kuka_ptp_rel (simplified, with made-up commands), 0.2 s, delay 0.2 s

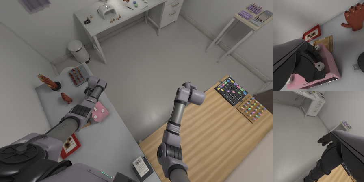R joints 20 -12 81 -12 -64 2, 598 -184 315, 0 0 -100, 100 0 0, 96, tips 15 -12 123, 26 105 124, 5 106 125, -16 106 122, -40 102 103. L joints 20 16 39 1 -94 156, 327 490 133, 1 0 -100, 97 -24 1, 32, tips 15 -23 124, 23 -70 125, 5 -70 125, -11 -40 66, -27 -38 59. Torso joints 745. Base. Camera 212 21 1052, 34 14 -93, 38 -93 0

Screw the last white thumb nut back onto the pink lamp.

R: PTP_REL {A1 -0.07, A2 0.01, A3 0.07, A4 0.01, A5 -0.02, A6 -0.02}
L: PTP_REL {A1 -0.34, A2 -0.02, A3 0.71, A4 0.07, A5 -0.40, A6 0.08}
L: GRIP(31.5)
